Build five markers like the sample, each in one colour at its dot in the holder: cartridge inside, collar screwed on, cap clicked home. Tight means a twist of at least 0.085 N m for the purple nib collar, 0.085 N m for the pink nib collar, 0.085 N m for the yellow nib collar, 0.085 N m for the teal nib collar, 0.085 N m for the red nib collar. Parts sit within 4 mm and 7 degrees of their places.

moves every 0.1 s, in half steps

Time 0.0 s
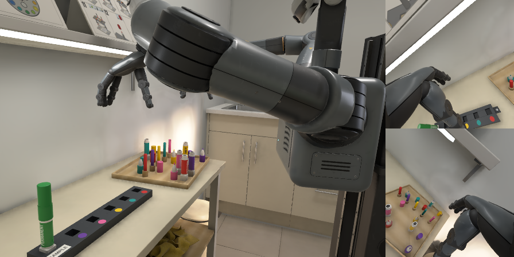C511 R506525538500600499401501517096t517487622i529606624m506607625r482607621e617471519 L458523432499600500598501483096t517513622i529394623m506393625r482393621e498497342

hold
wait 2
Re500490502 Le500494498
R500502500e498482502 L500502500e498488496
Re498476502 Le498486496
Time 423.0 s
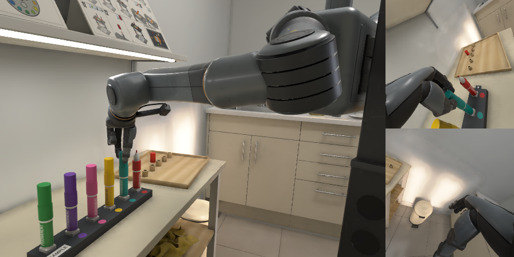C511 R613525575500600500430500572096t517487622i529606623m506607625r482607621e685436501 L457558427493599513538515409016t517469623i525437625m506437624r486457556e533502339

Lt500501500i500499500m500499500
L500498500t500502500i500498500m500498500
Lt500502500i500498500m500498500
L502494500t500506500i501494500m500494500r500501502
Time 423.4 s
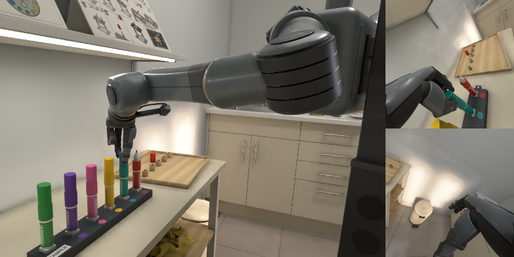C511 R613525575500600500430500572096t517487622i529606623m506607625r482607621e685436501 L457557427493599513538515409021t517472623i525434625m506434624r486457556e533502339

L502482500r500501505
L500466500r500501505
L500452504r500501506
L501446512500498500500r500501505e492482497
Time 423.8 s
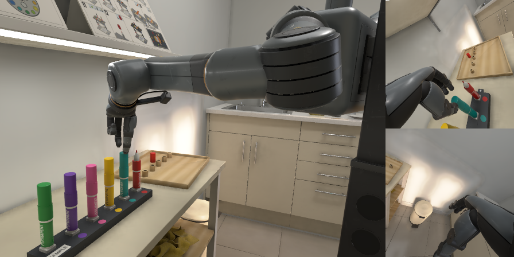C511 R613525575500600500430500572096t517487622i529606623m506607625r482607621e685436501 L457549428493599513538515409030t517476623i526429625m506430624r487459563e534501338

L502458530500496500500r500501504
L503476550500496500500
L503496572500492500500r500500501
L506510589502488502500
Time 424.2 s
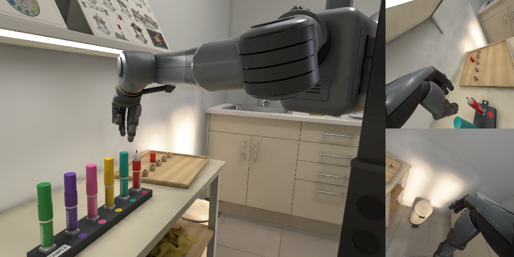C511 R613525575500600500430500572096t517487622i529606623m506607625r482607621e684437501 L458545441492599513543515411030t517476623i526429625m506430624r487460566e527499340

L508522597502486504500
L508530597502484504500e445546545
L508534597504484504500e450570559
L508534597504482504500e460584568
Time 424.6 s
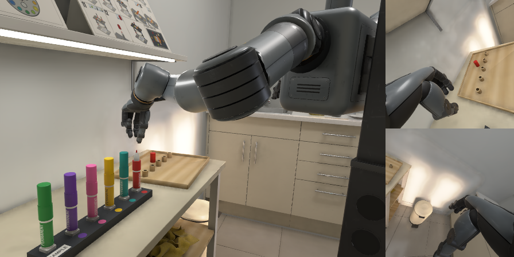C511 R613525575500600500430500572096t517487622i529606623m506607625r482607621e685436501 L459552461488598513553517417030t517476623i526429625m506430624r487460566e514507350

L508534599504482504500
L508534601504482504500
L510534601502482504500
L510534601502482504500
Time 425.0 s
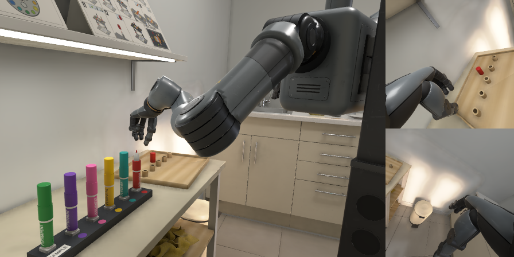C511 R613525575500600500430500572096t517487622i529606623m506607625r482607621e684436501 L461559483484598512564520425030t517476623i526429625m506430624r487460566e508526369

L510534601502482504500
L510534601502482504500
L510534601502484504500
L512534599500486504500
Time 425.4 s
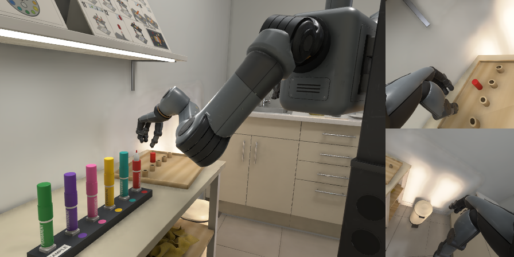C511 R613525575500600500430500572096t517487622i529606623m506607625r482607621e684436501 L462566504480597510572522435030t517476623i526429625m506430624r487460566e507538392

L510532595500488504500
L508530587502490504500
L508526571502492502500
L507518549
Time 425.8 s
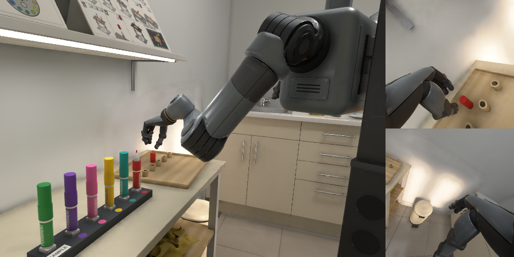C511 R613525575500600500430500572096t517487622i529606623m506607625r482607621e684436501 L464572520477597509576523440030t517476623i526429625m506430624r487460566e509541412

L504510526500498500500
hold
hold
hold
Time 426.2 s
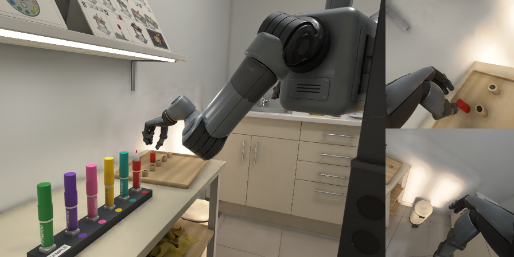C511 R613525575500600500430500572096t517487622i529606623m506607625r482607621e685436501 L464573523477597509577523441030t517476623i526429625m506430624r487460566e509542416

L500512500e496498496
L500526500
L500538498
L500544498
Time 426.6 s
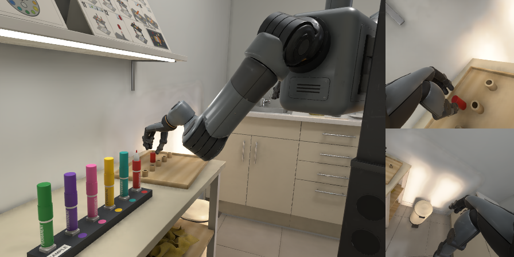C511 R613525575500600500430500572096t517487622i529606623m506607625r482607621e685436501 L464579523477597509577523441030t517476623i526429625m506430624r487460566e510542415

L500538500
L502528500
L500514500
hold
